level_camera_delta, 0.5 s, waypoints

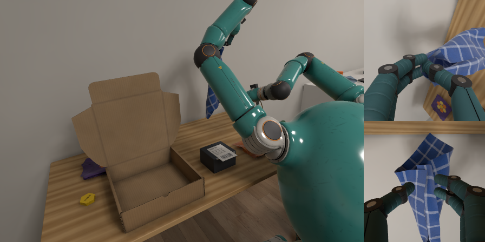R 239 313 965, -52 32 79, -84 1 -55, 29, tips 0 -24 145, 12 23 146, -12 22 146. L 179 61 1060, -34 67 66, 46 73 -51, 0, tips 0 4 145, 12 -4 147, -12 -7 146. Base. Camera 1362, -3 39 92, 100 9 0

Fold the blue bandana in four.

R483501499502506501501t500499500i500500500m500501500 L500500500499500501500t500472482i500523487m500520490
